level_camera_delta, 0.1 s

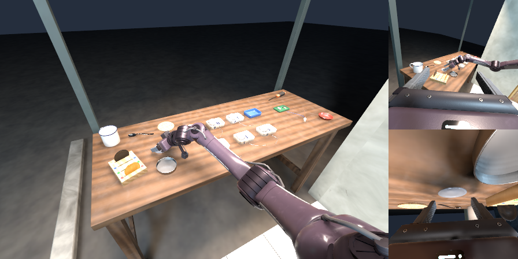R -171 568 630, -63 64 44, -57 0 -82, 82. L -477 276 156, 61 7 79, 79 -13 -59, 110. Camera 597, 0 60 80, 100 0 0

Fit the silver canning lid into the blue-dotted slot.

R501511500500500500500 L500500500500500500500
